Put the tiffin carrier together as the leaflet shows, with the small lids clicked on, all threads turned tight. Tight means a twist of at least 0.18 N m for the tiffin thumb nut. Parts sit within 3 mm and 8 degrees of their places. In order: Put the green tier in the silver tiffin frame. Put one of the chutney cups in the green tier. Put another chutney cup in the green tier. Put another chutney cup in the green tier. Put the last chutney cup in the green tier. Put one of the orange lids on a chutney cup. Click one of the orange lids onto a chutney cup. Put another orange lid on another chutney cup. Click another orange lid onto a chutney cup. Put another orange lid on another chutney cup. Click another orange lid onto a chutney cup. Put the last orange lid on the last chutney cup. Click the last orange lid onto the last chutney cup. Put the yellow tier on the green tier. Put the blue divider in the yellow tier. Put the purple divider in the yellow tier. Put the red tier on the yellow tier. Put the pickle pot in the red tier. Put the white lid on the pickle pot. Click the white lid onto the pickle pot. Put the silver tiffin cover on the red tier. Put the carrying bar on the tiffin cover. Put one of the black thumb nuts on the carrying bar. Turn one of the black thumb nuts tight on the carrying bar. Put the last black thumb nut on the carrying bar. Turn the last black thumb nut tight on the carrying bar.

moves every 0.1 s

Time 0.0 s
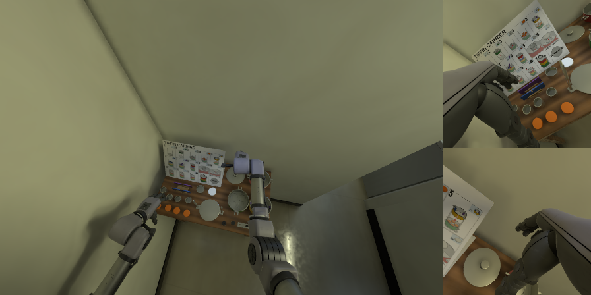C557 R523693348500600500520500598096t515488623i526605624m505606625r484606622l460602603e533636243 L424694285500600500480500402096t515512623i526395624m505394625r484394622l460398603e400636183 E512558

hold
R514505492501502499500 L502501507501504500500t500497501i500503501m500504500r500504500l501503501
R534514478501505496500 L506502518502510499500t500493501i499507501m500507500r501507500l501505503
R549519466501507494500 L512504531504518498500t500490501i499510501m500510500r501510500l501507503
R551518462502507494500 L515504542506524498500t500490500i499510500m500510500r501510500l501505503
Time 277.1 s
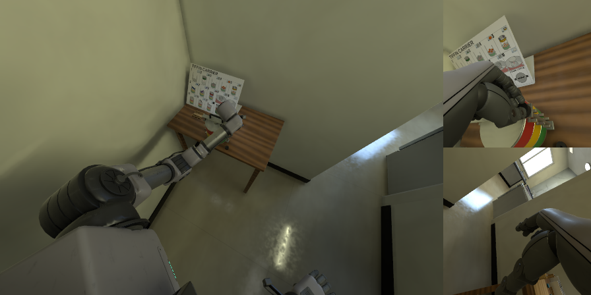C560 R580684209544588481578473556096t515488623i526605624m505606625r484606622l460602603e490648139 L512670392501600499503499400006t515464624i521443626m505443626r489460566l473462559e456644310 E555560

L501500501500446502500
L501500501500446501500
L501501500500452501500
L501504500500472502500
L500507500500498502500
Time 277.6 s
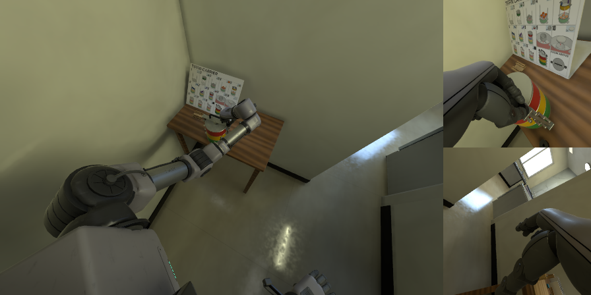C560 R580684209544588481578473556096t515488623i526605624m505606625r484606622l460602603e490648139 L512671393500600501568500427006t515464624i521443626m505443625r489460566l473462559e478636311 E555560

L499507499500528501500
L499506497499550500500
L499505496499561500500m500497502
L498505497500563500500m500495503
L497505497500564500500
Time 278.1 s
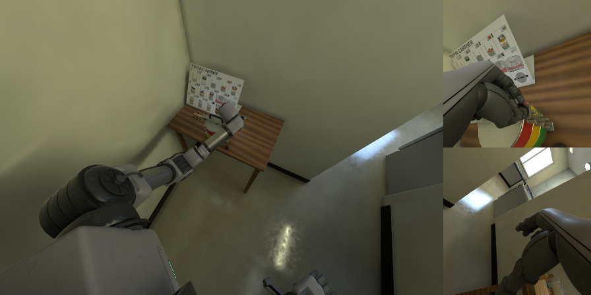C560 R580684209544588481578473556096t515488623i526605624m505606625r484606622l460602603e490648139 L513672392501600500484500401005t516465624i521443626m505447623r489460566l473462559e457644309 E555560

L497504497500563501500m500493504
L496505498500563500500t499498500m500492504
L496505499500562500500t498498500
L496505500500563500500m500491505
L496505502500561500500t497497500m500490505
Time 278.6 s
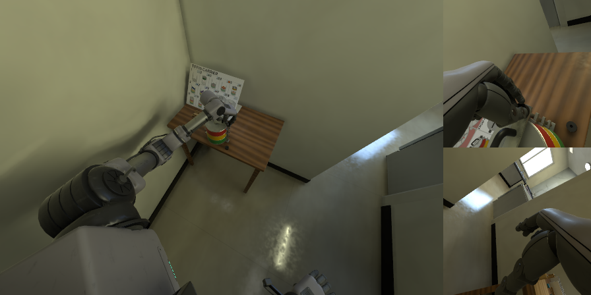C560 R580684209544588481578473556096t515488623i526605624m505606625r484606622l460602603e490648139 L512671391499600500405499469006t517465625i521443626m505446624r489460566l473462559e437634323 E555560

L496505503500561499500
L497504503500557499500t496497499m500489505
L499501501500537499500
L500497499500511499500t497499499
L500497498500479500500t500501500i500501499m500491504
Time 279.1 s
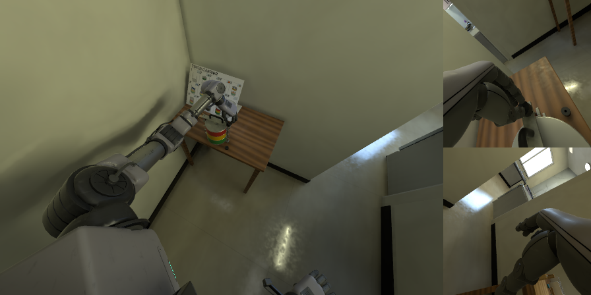C560 R580684209544588481578473556096t515488623i526605624m505606625r484606622l460602603e490648139 L511670392500600500404500527007t513462624i521443626m505436628r489460566l473462559e449624333 E555560

L500499499500454500500t502501500m500498500
L501500498499442500500t502501500m500506497
L502500498500441499500t501501500m500507497
L503499499501441499500m500506498
L503499500501438499500
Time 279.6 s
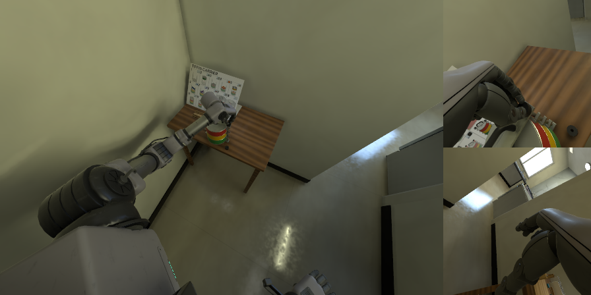C560 R580684209544588481579473556096t515488623i526605624m505606625r484606622l460602603e490648139 L512670392500600499427499432006t515464624i521443625m505442625r489460566l473462559e437637321 E555560

L502500500501437499500
L502500501501438500500
L501500501500437501500
L502499501500438501500
L502499501500437502500
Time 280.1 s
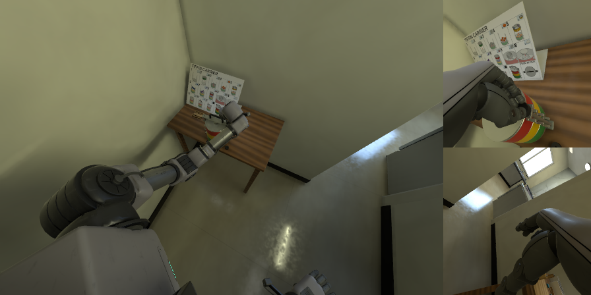C560 R580684209544588481578473556096t515488623i526605624m505606625r484606622l460602603e490648139 L512670392502600499529499404006t515464624i521443625m505443625r489460566l473462559e462643309 E555560

L502500501500440502500
L501503500500460502500
L500507500500486501500
L499507499500519501500
L500506497500545501500m500498501
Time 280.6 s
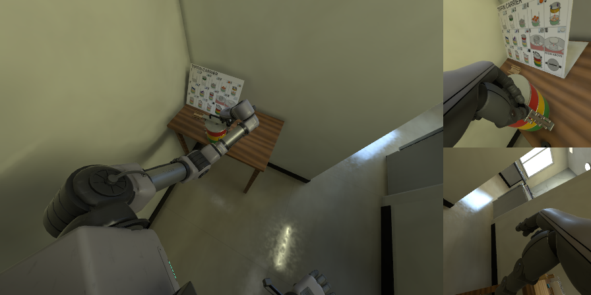C560 R580684210544588481578473556096t515488623i526605624m505606625r484606622l460602603e490648139 L513672393500600500553500415004t515464624i521443625m505446624r489460566l473462559e476637310 E555560

L499505496500560501500
L498505497500563500500
L497505498500563500500m500495503
L497504498500564500500
L497504498500564501500m500493504
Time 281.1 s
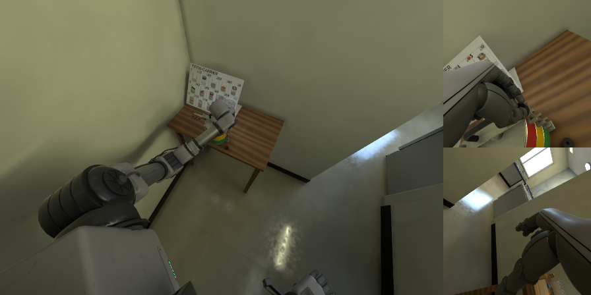C560 R580684209544588481578473556096t515488623i526605624m505606625r484606622l460602603e490648139 L512672392500600500448500415005t516465624i521443625m505446623r489460566l473462559e447643313 E555560

L497505499500563500500m500492504
L496505500500561500500t498498500
L496505500500561500500m500491505
L496505501500561500500m500490505
L497505503500560499500t496498500i500500501m500490506
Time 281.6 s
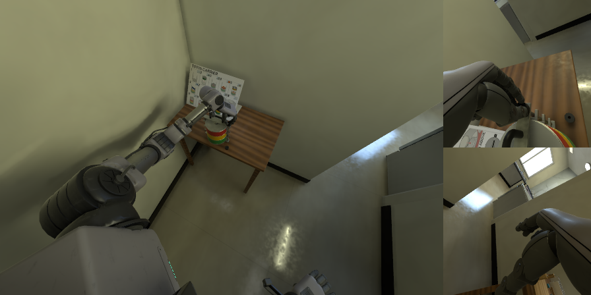C560 R580684209544588481578473556096t515488623i526605624m505606625r484606622l460602603e490648139 L511672392499600501400499504004t517463624i521441625m505445624r489460566l473462559e440630328 E555560

L499501501499545499500t496499500m500489506
L500497499499522499500t496500500m500489505
L500497497t499500500i500502499m500489504
Lt501501500
L501499500500501500500t502501500m500503499
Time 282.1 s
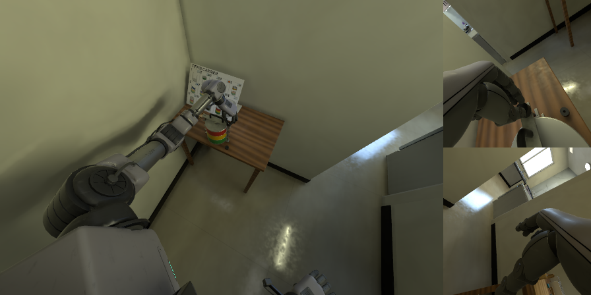C560 R580684209544588481578473556096t515488623i526605624m505606625r484606622l460602603e490648139 L511670392500600500405500532009t514463624i521443625m505434629r489460566l473462559e450624333 E555560

Lm500507497
L500500500500500500500m500507497
L500501500500482500500m500504498
L500500501500458500500
L500501500500444500500
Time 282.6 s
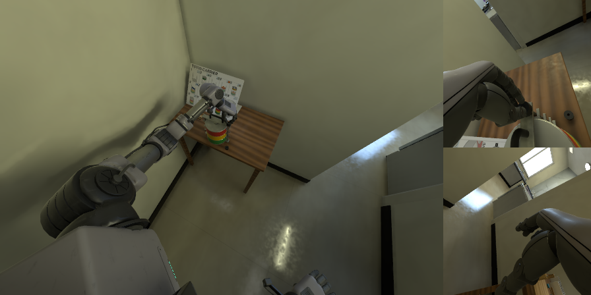C560 R580684209544588481579473556096t515488623i526605624m505606625r484606622l460602603e490648139 L511670392499600500400499496006t515463624i521443625m505442626r489460566l473462559e443627330 E555560

L502500499500440499500
L504499499501440499500
L503499500501439499500
L502500500501438499500
L501500501501436500500
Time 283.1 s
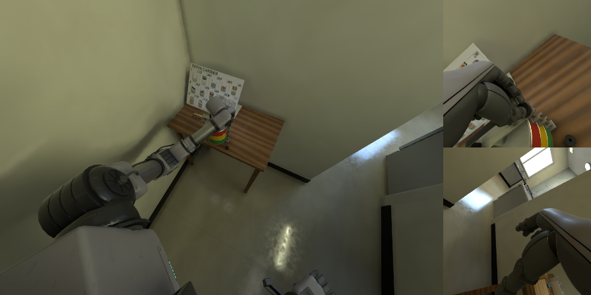C560 R580684209544588481579473556096t515488623i526605624m505606625r484606622l460602603e490648139 L512670392501600499457500410006t515463624i521443625m505442625r489460566l473462559e443641315 E555560

L502500501500436501500
L502499501500438501500
L501499501500438501500
L501500501500437501500
L501502501501454502500
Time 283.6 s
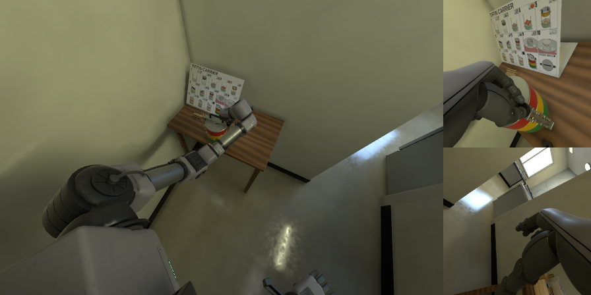C560 R580684209544588481578473556096t515488623i526605624m505606625r484606622l460602603e490648139 L512671393502600500560499420006t515463624i521443625m505442625r489460566l473462559e473639310 E555560

L501505500501477502500
L499508499500509501500
L500506498499538501500
L499505497499556501500
L498505497500562500500m500497502
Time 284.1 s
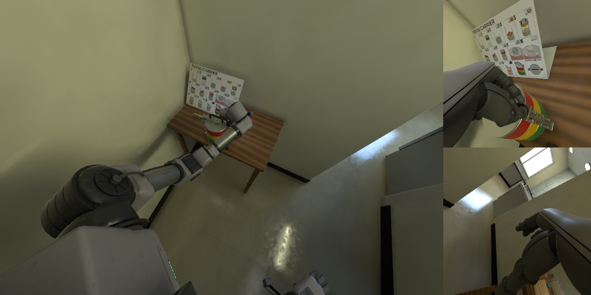C560 R580684209544588481578473556096t515488623i526605624m505606625r484606622l460602603e490648139 L513672393500600500519500402004t517464624i521443625m505446623r489460566l473462559e467642309 E555560

L497505497500563500500t498501500
L497504498500564500500t497500500m500494503
L496504498500565500500t496500500m500493504
L495504499500563500500t495500500m500492504
L495504500501562500500t493501500m500491505
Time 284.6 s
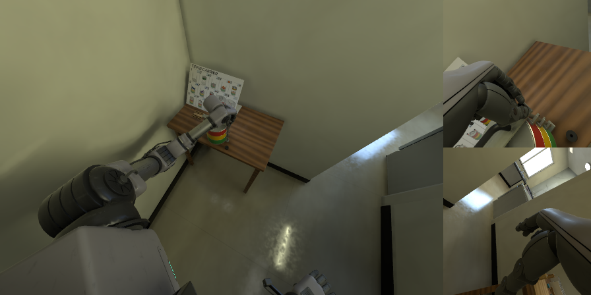C560 R580684209544588481578473556096t515488623i526605624m505606625r484606622l460602603e490648139 L512672392499600500421499439005t518464625i521443625m505447623r489460566l473462559e440639318 E555560

L495504501500562500500t493499499
L497501501500548499500t493500499m500490505
L498498501500525498500m500490505
L499496500t499500500m500490504
L500497499t503500501m500492503
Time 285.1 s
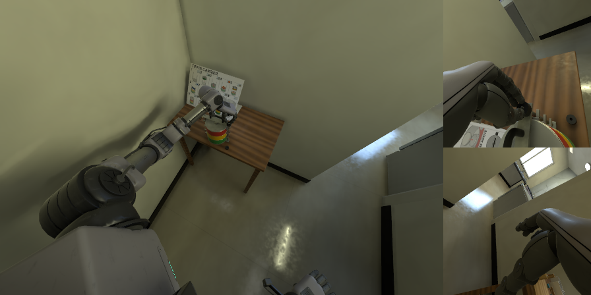C560 R580684209544588481579473556096t515488623i526605624m505606625r484606622l460602603e490648139 L511670392500600500401500489009t512464624i521442625m505438628r489460566l473462559e438630328 E555560

hold
Lt503500500m500504498
Lm500507497
L500500500500487499500t501503500i500497500m500503497
L500500501501465497500t500507500i501493500m500496499
